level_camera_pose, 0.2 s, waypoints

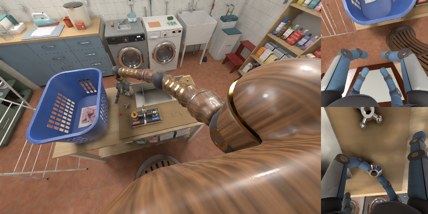R -328 840 664, 0 100 0, -77 0 64, 39, tips 0 -32 163, 134 0 168, 0 26 162, -138 0 164. L -584 351 16, 0 100 0, 67 0 74, 60, tips 0 40 178, 40 0 178, 0 -40 179, -40 0 178. Base. Head -28 58. Camera 1658, 0 85 52, 100 0 0
R418710416500600500423500564039t500500500i500500500m500500500r500500500 L354588254500600500567500574060t500500500i500500500m500500500r500500500 B500500500 E500500

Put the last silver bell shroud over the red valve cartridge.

R418709416500600500423500564024t500504498i498500501m500493497r508500505 Lm500499500
